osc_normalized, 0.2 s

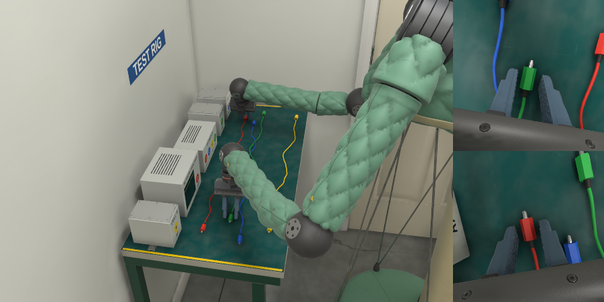R 822 -311 797, 9 -40 -91, -97 -23 0, 28. L 591 300 797, -12 40 -91, 96 28 0, 28. Base. Camera 23 1317 1878, 40 -72 -57, -89 -46 -5

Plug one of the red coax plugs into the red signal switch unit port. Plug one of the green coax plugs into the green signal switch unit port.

[0.000, 0.000, 0.000, 0.000, 0.000, 0.000, 1.00, 0.000, 0.000, 0.000, 0.000, 0.000, 0.000, 0.49, 0.000, 0.000, 0.000]
